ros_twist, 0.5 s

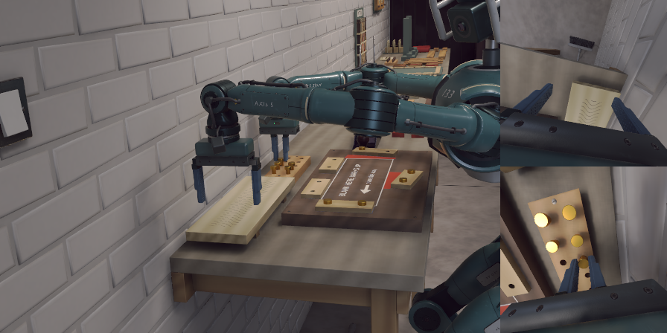R 595 -184 53, 0 0 -100, 100 -1 0, 19. L 546 407 126, 0 -1 -100, 100 0 0, 110. Base. Camera 114 1540 523, 31 -91 -27, -95 -30 -6

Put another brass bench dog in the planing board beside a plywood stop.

right_twist: {linear: {x: -0.089, y: -0.039, z: 0.112}, angular: {x: 0.00, y: 0.00, z: 0.00}}
right_gripper: {position: 0.010}
left_twist: {linear: {x: 0.000, y: 0.000, z: 0.000}, angular: {x: 0.00, y: 0.00, z: 0.00}}
left_gripper: {position: 0.110}
cmd_vel: {linear: {x: 0.000, y: 0.000}, angular: {z: 0.000}}
